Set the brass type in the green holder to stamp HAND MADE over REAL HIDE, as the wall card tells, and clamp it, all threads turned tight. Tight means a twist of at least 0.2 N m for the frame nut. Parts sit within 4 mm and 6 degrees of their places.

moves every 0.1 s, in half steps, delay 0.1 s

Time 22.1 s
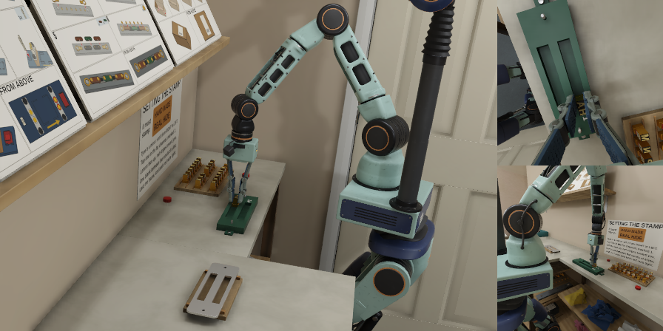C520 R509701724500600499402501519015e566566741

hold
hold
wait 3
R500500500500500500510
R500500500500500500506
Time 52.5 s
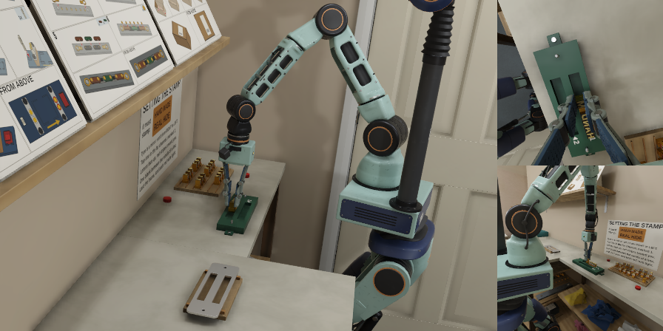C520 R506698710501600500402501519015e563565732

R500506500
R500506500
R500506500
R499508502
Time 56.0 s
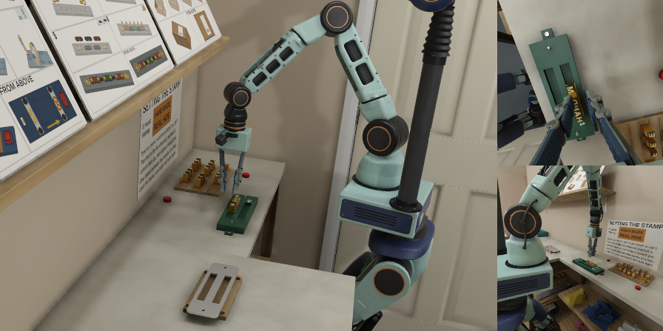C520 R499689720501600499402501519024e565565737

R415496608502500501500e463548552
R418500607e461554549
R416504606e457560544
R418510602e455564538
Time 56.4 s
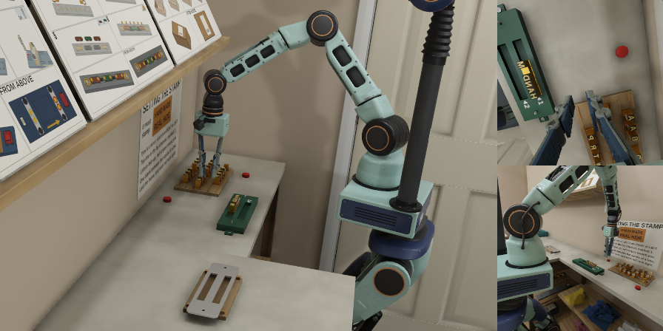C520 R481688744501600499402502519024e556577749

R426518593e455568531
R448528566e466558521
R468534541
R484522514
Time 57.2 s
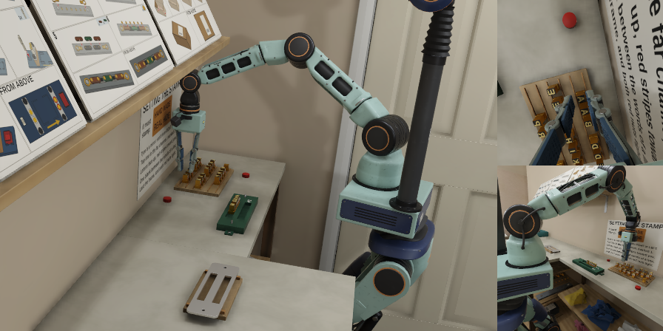C520 R467694762501600499402501519024e547591754

R500512500501500503500
R500522500
R500526500
R500526500
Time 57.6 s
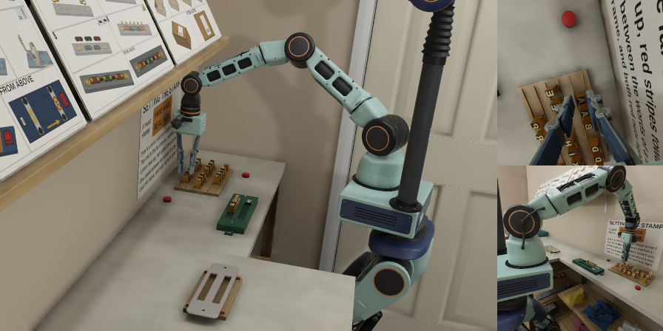C520 R467697762500600500402500519024e547591754

R500518500
hold
hold
R500500500500500500488
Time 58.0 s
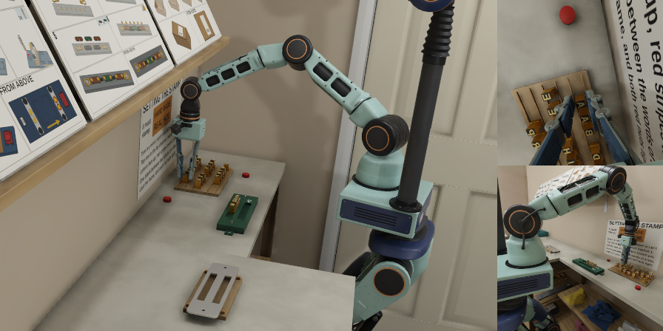C520 R467700762500600500402500519024e546593755

hold
hold
hold
hold
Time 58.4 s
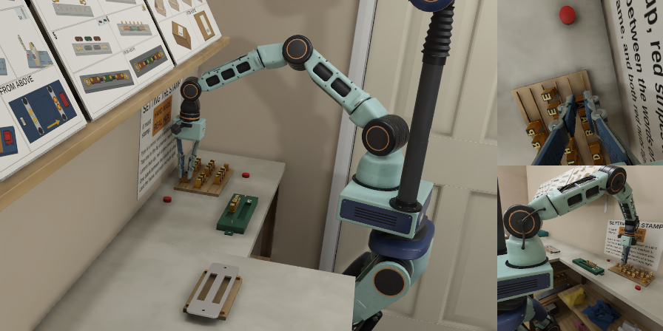C520 R467701762500600500402500519015e546593755

hold
R500484500500500500496
R500470500
R500462500
R502462497
R512458484
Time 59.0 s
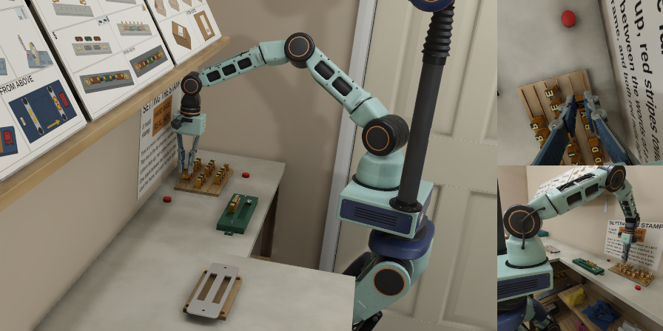C520 R467695762500600500402500519015e547591754

R527460463
R548470433e536444480
R566480404e544436471
R576490392e543436461
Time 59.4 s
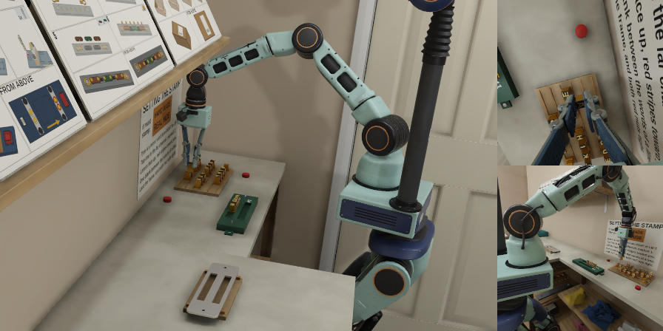C520 R473688754499600500402499519015e553581751

R578496388e539444456
R579500387498500496500
R581502388
R577508390
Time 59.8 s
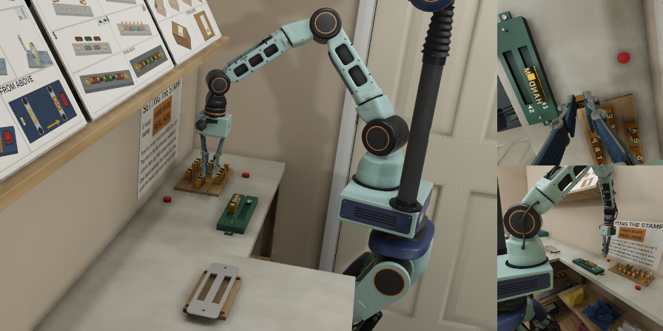C520 R489686730500600500402500519015e562568741

R574518395
R553530425e501492475
R534542453
R513544480
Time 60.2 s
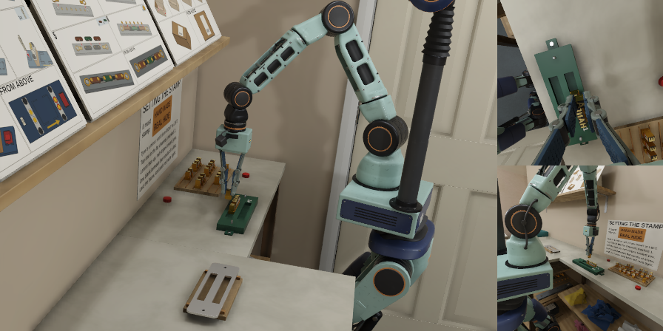C520 R504690709500600500402500519015e566562731

R503538495
R501522498
hold
hold
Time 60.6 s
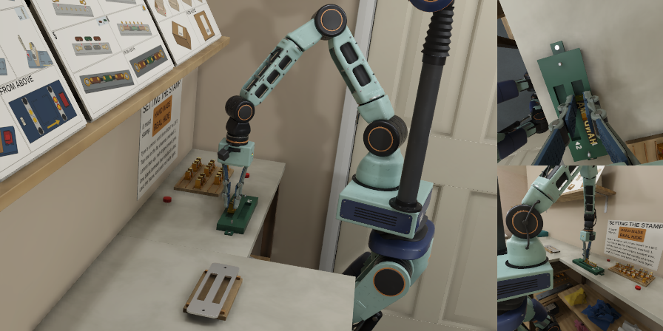C520 R506698706501600499402501519015e562565731

hold
R499500502
R500504504
R501506506
R502506504
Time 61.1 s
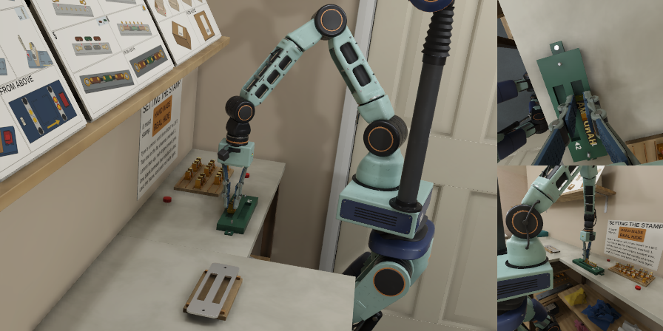C520 R506698706501600499402501519015e562565731

R502506501
R500506500
R500506500
R500506500
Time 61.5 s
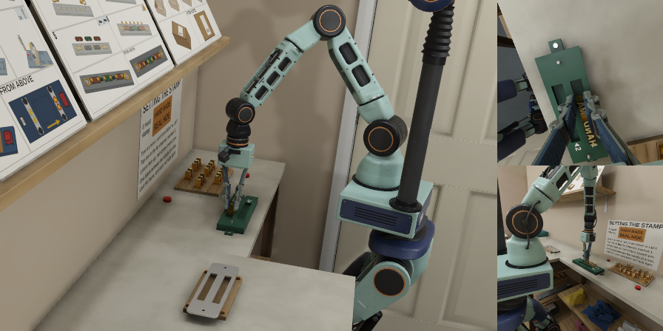C520 R506700707501600500402501519015e561566731

R501508503
R500508504
R501506506
R500500500
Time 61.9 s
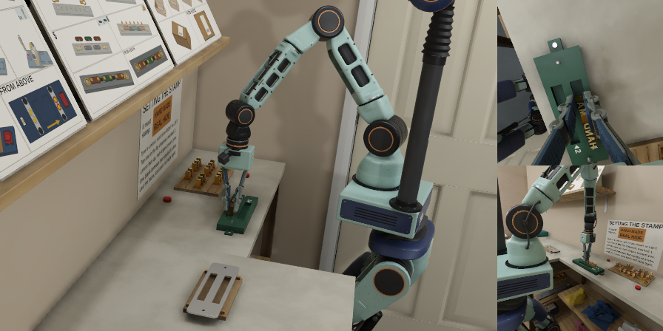C520 R506701707501600499402501519015e560566731

hold
hold
hold
hold
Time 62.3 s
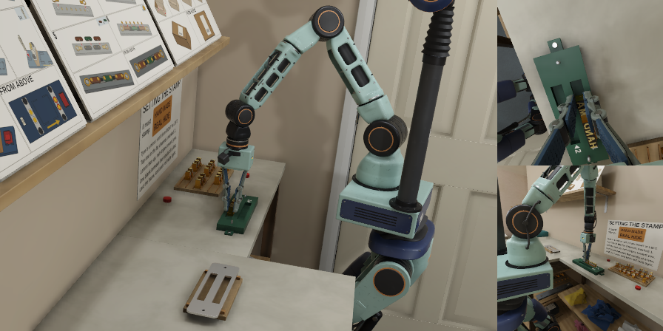C520 R506701707501600499402501519015e560566731

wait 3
R501500503
R501502506
R501504506
hold
R501504506501500498500
hold
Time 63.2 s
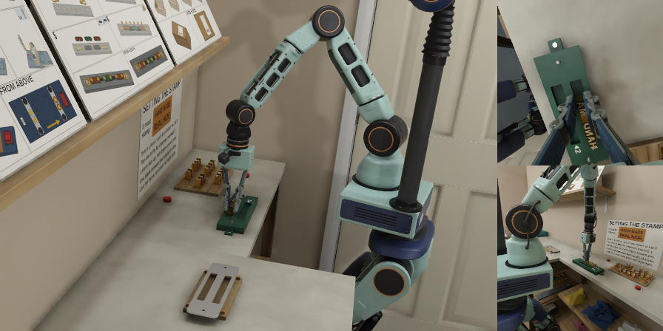C520 R506701707500600499402501519015e560566731

hold
R500500500500500500500
hold
hold
hold
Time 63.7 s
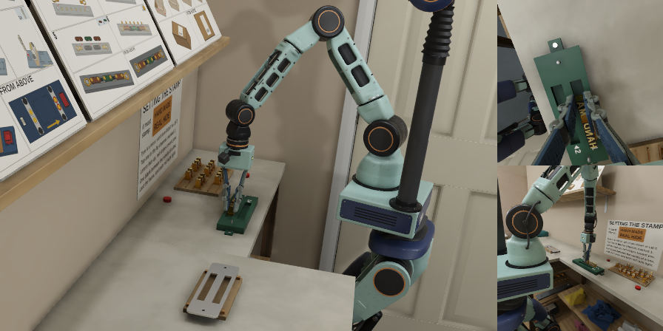C520 R506701707500600499402501519015e560566731

R499500502500500500510
R499500502500500500506
R500500500
hold
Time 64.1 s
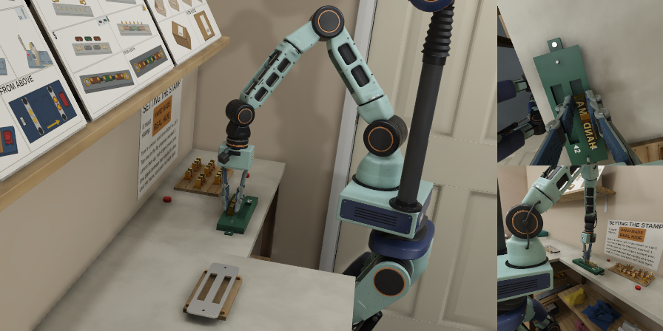C520 R506701707501600499402501519021e560566731

R500494500
R501478503501500498500
R499460509503500499503
R493452519
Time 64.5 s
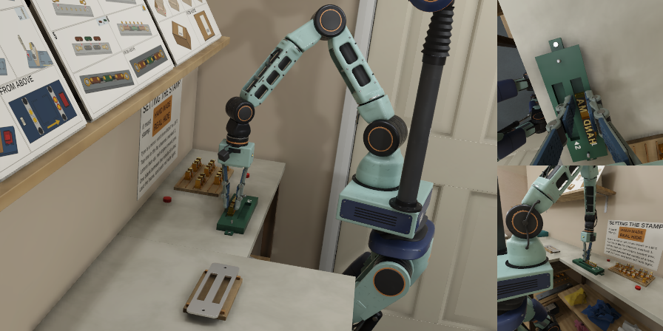C520 R506698708501600499402501519021e561565731

R483454539
R468464574
R458476599498498499500
R450488615e493524557
